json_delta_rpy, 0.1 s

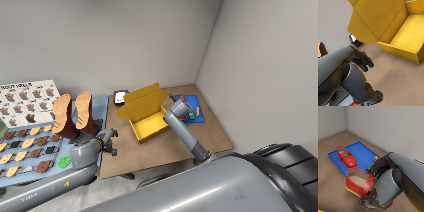R 489 -292 120, 36 12 -92, 13 -99 -8, 49, tips 17 10 124, 26 77 125, 6 75 124, -15 75 121. L 391 155 138, 0 1 -100, -98 21 0, 62, tips 17 -8 123, 27 -86 124, 6 -86 125, -16 -87 121. Base. Head -17 52. Camera 122 -23 714, 59 -18 -78, -30 -95 0

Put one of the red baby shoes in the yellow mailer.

{"right": {"position": {"x": -3.9, "y": 26.5, "z": 0.0}, "rotation": {"roll": 0.9, "pitch": 0.1, "yaw": 3.0}, "grip": 0.36}}
